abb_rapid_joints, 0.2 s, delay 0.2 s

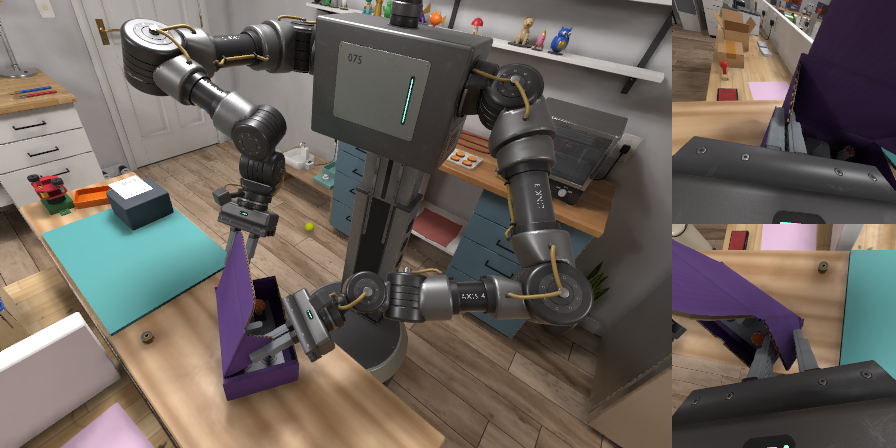R joints 94 12 -114 121 -72 -43 7, 509 -79 1005, 56 12 -82, 19 -98 -1, 27. L joints 47 36 -82 103 14 -35 -121, 625 86 989, 81 -48 -32, -50 -86 4, 2. Torso joints 845. Base. Camera 816 312 1510, -68 -37 -63, -54 83 9
T_ROB_R: MoveAbsJ [93.7,11.5,-113.6,120.6,-71.8,-42.8,7.3], vmax, fine, tool0;
T_ROB_R: g_MoveTo 27.2;
T_ROB_L: MoveAbsJ [46.5,35.6,-81.8,103.2,14.0,-35.1,-121.0], vmax, fine, tool0;
T_ROB_L: g_MoveTo 2.2;
Set_torso [844.7];
Set_base [0.0,0.0,0.0];

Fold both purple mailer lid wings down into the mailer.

T_ROB_R: MoveAbsJ [100.7,7.9,-115.7,114.9,-69.9,-24.5,9.5], vmax, fine, tool0;
T_ROB_R: g_MoveTo 27.0;
T_ROB_L: MoveAbsJ [49.9,35.7,-80.9,104.4,6.1,-39.0,-116.3], vmax, fine, tool0;
T_ROB_L: g_MoveTo 0.0;
Set_torso [842.6];
Set_base [-0.1,0.0,0.0];
